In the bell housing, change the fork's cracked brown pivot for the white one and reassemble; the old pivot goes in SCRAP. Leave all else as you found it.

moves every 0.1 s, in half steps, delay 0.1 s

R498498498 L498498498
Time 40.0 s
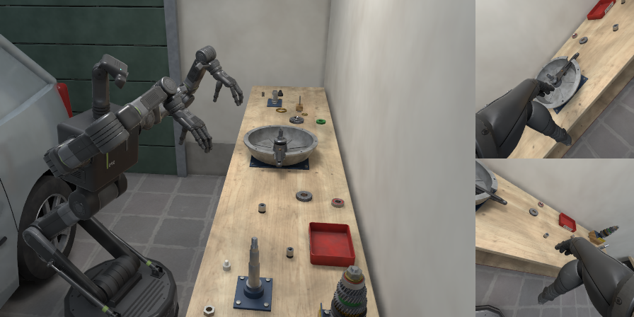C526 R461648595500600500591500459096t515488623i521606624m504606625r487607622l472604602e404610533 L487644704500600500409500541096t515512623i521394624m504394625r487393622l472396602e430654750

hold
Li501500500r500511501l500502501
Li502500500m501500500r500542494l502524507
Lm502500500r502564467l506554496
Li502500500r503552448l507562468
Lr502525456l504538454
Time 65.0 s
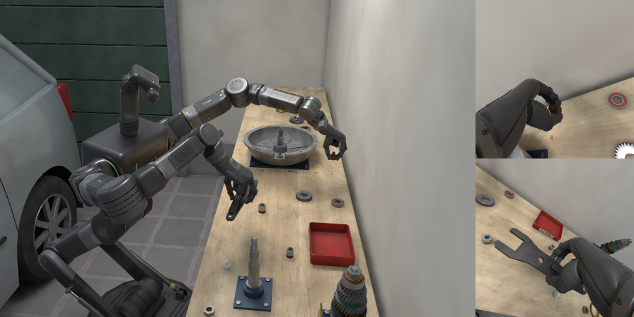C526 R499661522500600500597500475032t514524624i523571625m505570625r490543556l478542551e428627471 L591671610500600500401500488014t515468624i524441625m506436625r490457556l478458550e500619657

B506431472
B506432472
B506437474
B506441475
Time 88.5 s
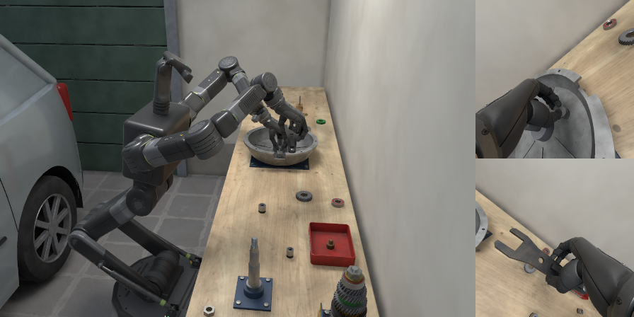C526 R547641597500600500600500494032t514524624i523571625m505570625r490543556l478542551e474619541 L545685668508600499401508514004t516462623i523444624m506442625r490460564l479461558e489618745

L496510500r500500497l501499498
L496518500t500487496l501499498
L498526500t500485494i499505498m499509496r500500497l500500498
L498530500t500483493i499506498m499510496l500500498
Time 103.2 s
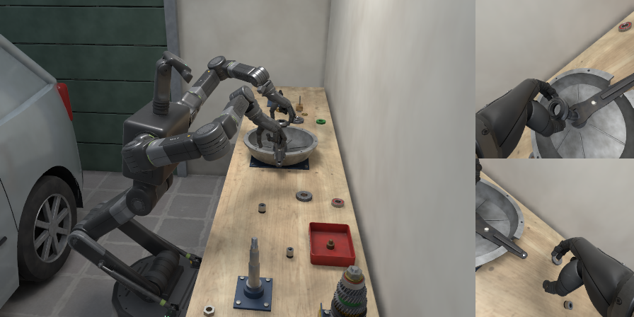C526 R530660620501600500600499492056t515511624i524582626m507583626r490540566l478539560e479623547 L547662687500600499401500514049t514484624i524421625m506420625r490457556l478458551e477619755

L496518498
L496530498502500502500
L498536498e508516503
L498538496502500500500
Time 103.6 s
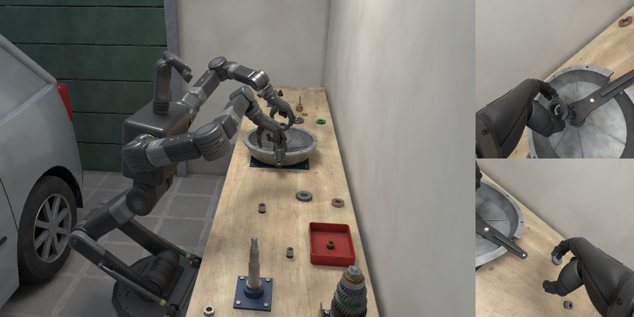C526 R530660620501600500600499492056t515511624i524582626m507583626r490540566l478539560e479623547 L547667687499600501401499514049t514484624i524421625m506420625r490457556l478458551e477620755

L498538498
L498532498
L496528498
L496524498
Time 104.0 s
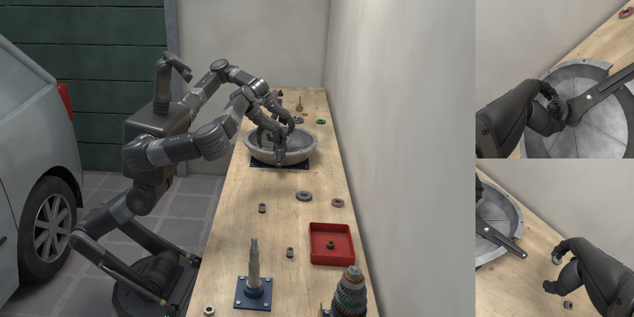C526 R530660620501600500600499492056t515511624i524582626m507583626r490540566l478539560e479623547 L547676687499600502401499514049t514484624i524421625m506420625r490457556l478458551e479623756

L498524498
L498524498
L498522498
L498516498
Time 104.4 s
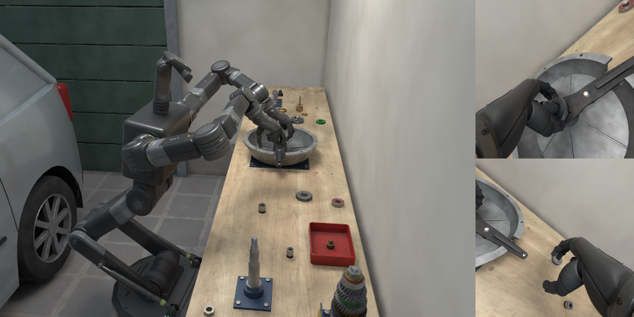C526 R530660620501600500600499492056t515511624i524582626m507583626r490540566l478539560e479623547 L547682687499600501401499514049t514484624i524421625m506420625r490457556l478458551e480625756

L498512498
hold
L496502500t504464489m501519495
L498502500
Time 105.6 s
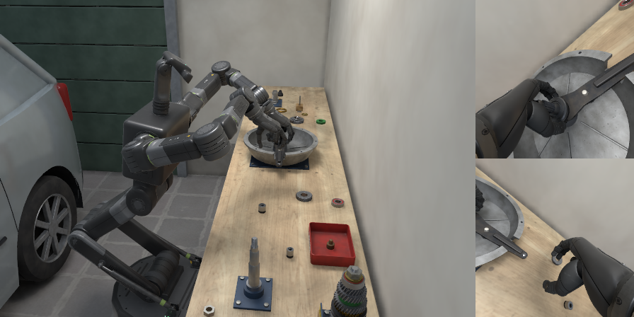C526 R530660620501600500600499492056t515511624i524582626m507583626r490540566l478539560e479623547 L547684687500600501401499514055t514488624i524419625m507418625r490457556l478458551e480625756

L496484498t501511500i500489500m500490500r500501502
L498472498t501514500i500485500m500486500r500502506l501502505
L498454498t501515500i499487501m500484500r500501504l501501504
R498498498 L498436498t500511500i500489500r500502507l501502504
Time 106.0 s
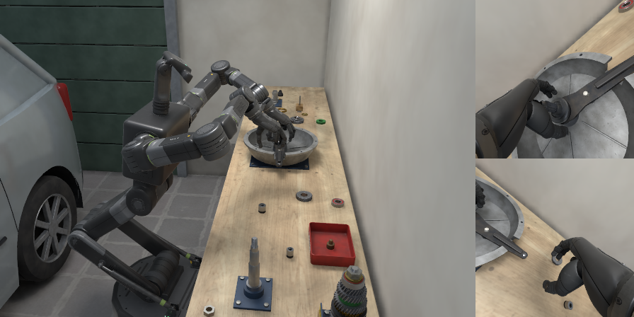C526 R530660620501600500600499492056t515511624i524582626m507583626r490540566l478539560e479623547 L547680687499600501401499514080t515500625i524406626m507405625r490459560l479460554e480625756

L498422498i500495500m500495500r500501505l500501504e494484497
L498416500l500500504
L497416506r500500502
L496420517
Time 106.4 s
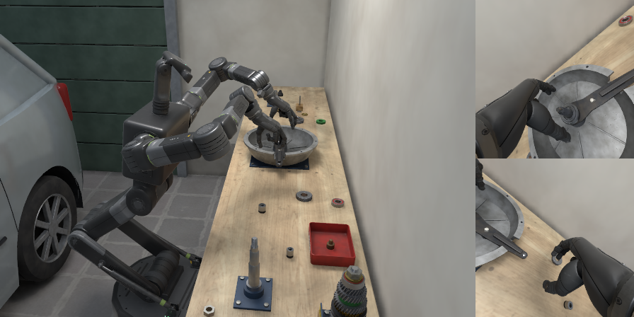C526 R530660620501600500600499492056t515511624i524582626m507583626r490540566l478539560e479623547 L547664687500600501401500514095t515508624i524398626m507397625r490460565l478461559e478621756

L495434541
L492450563
L491466572
L490474566
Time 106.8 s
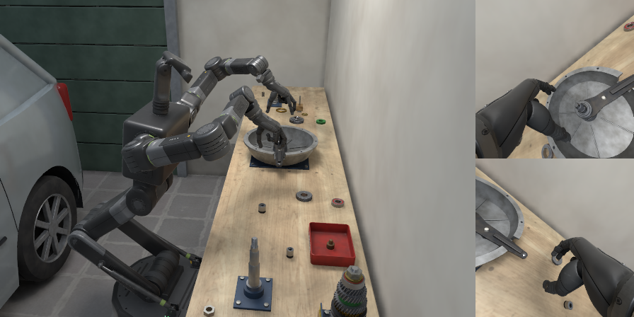C526 R530660620501600501600499492056t515511624i524582626m507583626r490540566l478539560e479623547 L546652697500600501401500514096t515508624i524398626m507398625r490460566l479461559e473621758

L492482547
L493488529
L497492512
hold
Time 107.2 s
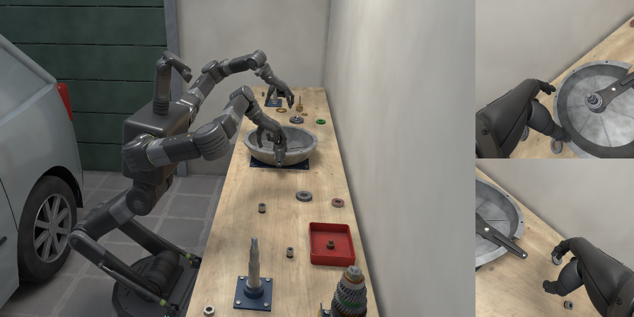C526 R530660620501600500600499492056t515511624i524582626m507583626r490540566l478539560e479623547 L545649707500600501401499514096t515508624i524398626m507398625r490460566l479461559e469626763

L498498498
hold
hold
hold
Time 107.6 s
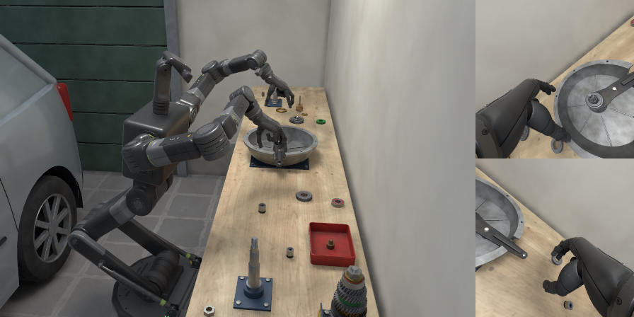C526 R530660620501600500600499492056t515511624i524582626m507583626r490540566l478539560e479623547 L545649707500600501401499514096t515508624i524398626m507398625r490460566l479461559e469627763

hold
hold
hold
hold
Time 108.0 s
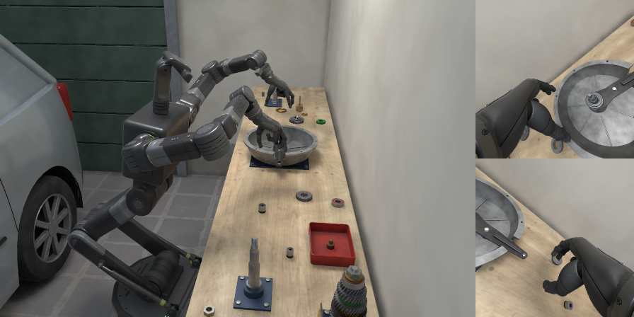C526 R530660620501600500600499492056t515511624i524582626m507583626r490540566l478539560e479623547 L545649707500600501401499514096t515508624i524398626m507398625r490460566l479461559e469627763

done
